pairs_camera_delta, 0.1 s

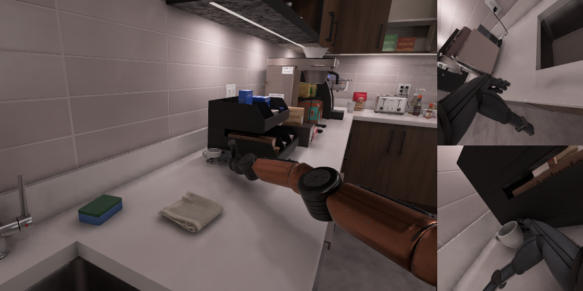R -23 44 1017, -91 3 41, 40 -19 90, 81, tips 13 -31 89, 21 116 86, 4 118 95, -14 116 88. L -91 289 -63, -3 96 28, 96 -5 28, 81, tips 13 10 103, 18 -89 104, 3 -89 105, -11 -90 102. Camera 372, 3 -96 -28

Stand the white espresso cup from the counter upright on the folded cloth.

R: position x=-2 y=-1 z=+1 rotation rx=+0.0 ry=+0.0 rz=+0.1 thumb thumb_x=-1 thumb_y=+0 thumb_z=+0 index index_x=+0 index_y=-1 index_z=+1 ring ring_x=+0 ring_y=+0 ring_z=+0
